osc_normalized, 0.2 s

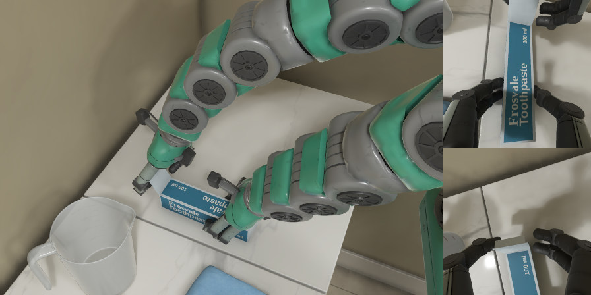R 681 -149 922, 34 -4 -94, -40 -91 -10, 45, tips 0 -31 131, 12 31 132, -12 31 132. L 544 -106 901, 46 -30 -84, -27 -94 18, 41, tips 0 29 145, 12 -28 147, -12 -30 147. Camera 452 365 1624, 13 -65 -75, -98 -19 0

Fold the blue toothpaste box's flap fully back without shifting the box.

[0.005, 0.025, 0.000, 0.000, 0.000, 0.000, -0.16, 0.000, -0.098, 0.069, 0.000, 0.041, 0.051, 0.000, 0.041, 0.051, 0.000, 0.000, 0.000, 0.000, 0.000, 0.000, 0.32, 0.000, 0.038, 0.006, 0.000, -0.032, 0.006, 0.000, -0.032, 0.006]
